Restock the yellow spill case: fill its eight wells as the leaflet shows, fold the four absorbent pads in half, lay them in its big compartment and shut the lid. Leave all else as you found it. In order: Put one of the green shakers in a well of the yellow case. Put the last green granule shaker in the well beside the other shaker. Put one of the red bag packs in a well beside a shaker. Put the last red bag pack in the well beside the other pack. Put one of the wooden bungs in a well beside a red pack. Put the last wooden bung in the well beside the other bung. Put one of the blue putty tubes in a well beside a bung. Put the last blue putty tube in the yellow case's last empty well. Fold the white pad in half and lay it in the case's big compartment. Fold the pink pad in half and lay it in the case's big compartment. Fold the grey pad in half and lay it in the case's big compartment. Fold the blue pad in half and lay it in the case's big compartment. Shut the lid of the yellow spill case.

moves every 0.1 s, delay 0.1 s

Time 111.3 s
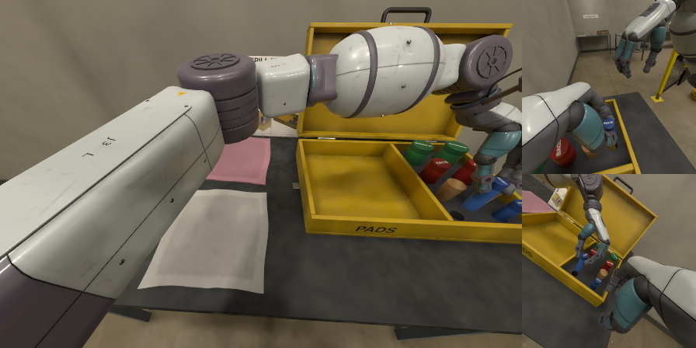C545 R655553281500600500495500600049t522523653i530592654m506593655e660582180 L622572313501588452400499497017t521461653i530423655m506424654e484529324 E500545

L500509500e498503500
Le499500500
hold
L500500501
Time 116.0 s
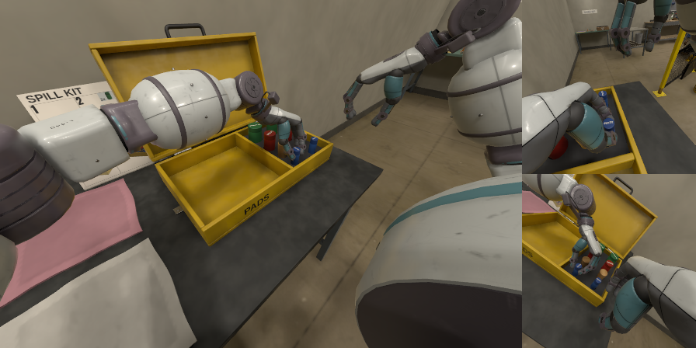C542 R573554375500600500426500567049t522523653i530592654m506593655e648583307 L528586373531589468432498427017t522462653i529423654m505425654e422535284 E455542

hold
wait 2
Rt500499500i500502500m500501500 Lt500486496i500509497m501505498
Rt500495500i500505500m500505500 Lt500494498i500504499m500502499
Rt500494500i500507500m500507500 Lt500501500i500499500m500499500
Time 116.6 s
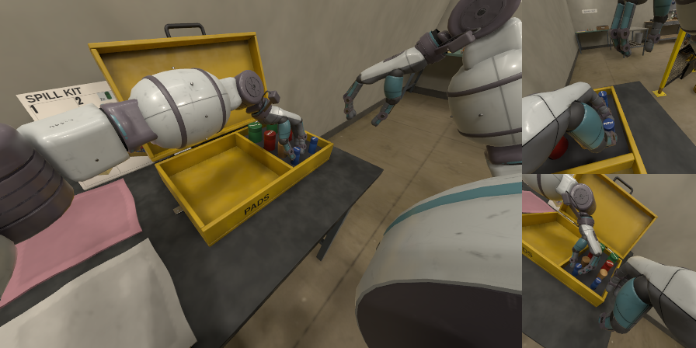C542 R573554375500600500426500567049t522523653i530592654m506593655e648583307 L528586373531589468432497427017t522462653i530423654m505425654e422535284 E455542

Rm500505500
Rt500497500 Lt500501500i500499500m500499500
Lt500501500m500499500
Lt500502500i500498500m500497500
Lt500506500i500494500m500492500
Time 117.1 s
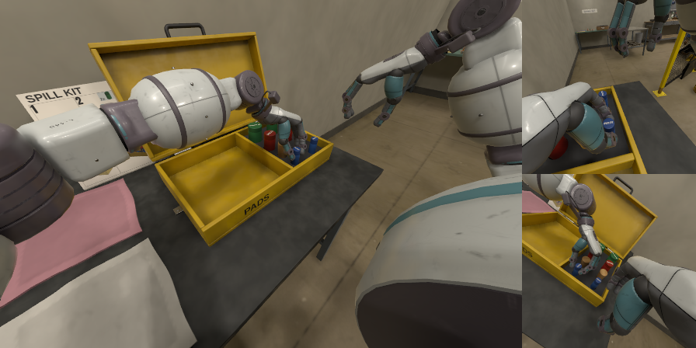C542 R573554375500600500426500567061t521517653i530599654m506599655e648583307 L528586373531589468432497427021t522464653i530421655m505423654e422535284 E455542

Lt500507500i500491500m500491500
Lt500505500i500494500
Lt500502500i500498500
hold
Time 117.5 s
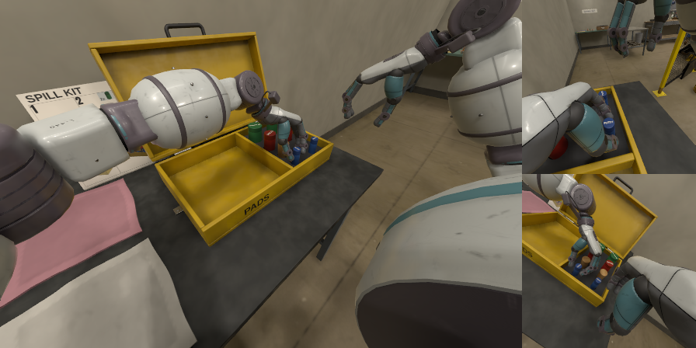C542 R573554375500600500426500567061t521517653i530599654m506599655e648583307 L528587373531589468432497427036t521470653i530413655m505415654e422535284 E455542

hold
Lm501500500
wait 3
L500498500
L500496500
L500492500
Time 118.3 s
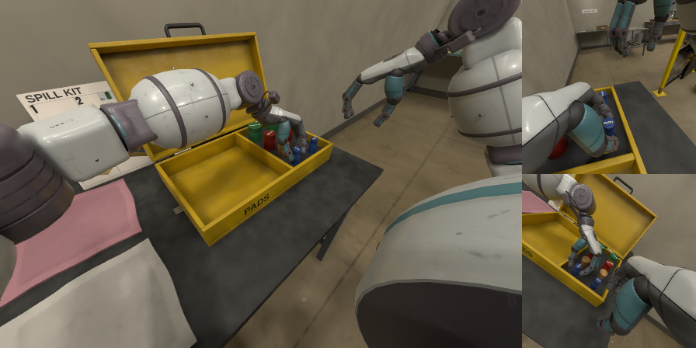C542 R573554375500600500426500567061t521517653i530599654m506599655e648583307 L528586373531589468432497427036t521471653i530414655m506414654e422535284 E455542

L500489500
L500485500
L500481500
L499476500e500485499
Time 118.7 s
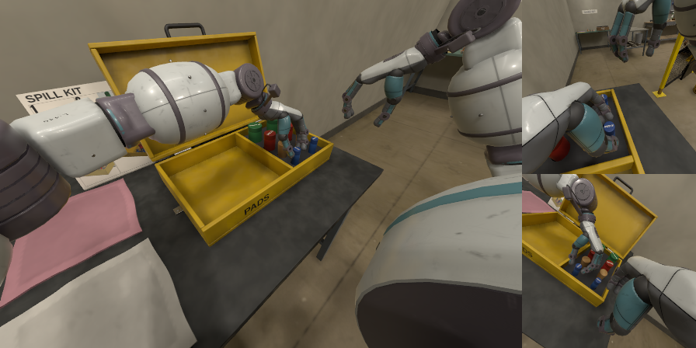C542 R573554375500600500426500567061t521517653i530599654m506599655e648583307 L528582373531589468432498427036t521471653i530414655m506414654e422533284 E455542

L499471500e500480498
L497469497500499500500
L492472493500497501500
L480481485501494502500
